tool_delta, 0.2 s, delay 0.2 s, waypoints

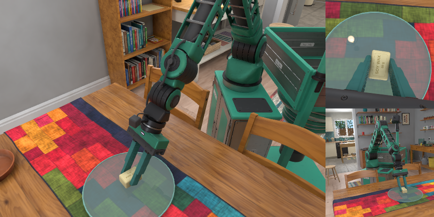R -100 611 484, -39 86 -32, -64 0 77, 39. Camera 649, 0 59 81, 100 0 0

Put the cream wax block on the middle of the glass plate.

R505494508500500500461
